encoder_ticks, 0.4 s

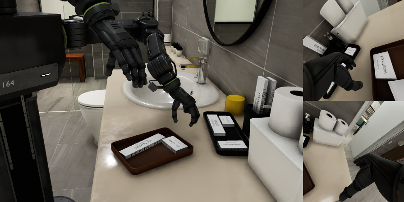R joints 134 14 -113 100 -87 68 -95, 506 22 1088, 0 0 -100, 100 0 0, 81, tips 13 -10 103, 18 89 104, 3 90 105, -11 90 102, -24 88 86. L joints 94 77 -113 123 43 -59 76, 474 334 849, 0 -1 -100, -97 -24 0, 43, tips 13 -12 105, 20 -67 105, 5 -67 105, -9 -34 55, -18 -33 50. Torso joints 659. Camera 877 -356 1249, -57 73 -38, 78 62 1
3571,2205,758,3190,1058,2816,964,81,13,-10,103,18,89,104,3,90,105,-11,90,102,-24,88,86,3122,2929,760,3445,2536,1373,2916,43,13,-12,105,20,-67,105,5,-67,105,-9,-34,55,-18,-33,50,659

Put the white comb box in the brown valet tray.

3570,2205,757,3192,1056,2815,966,81,13,-10,103,18,89,104,3,90,105,-11,90,102,-24,88,86,3122,2884,767,3200,2607,1392,2925,43,13,-12,105,20,-68,105,5,-68,105,-9,-34,55,-18,-33,50,660
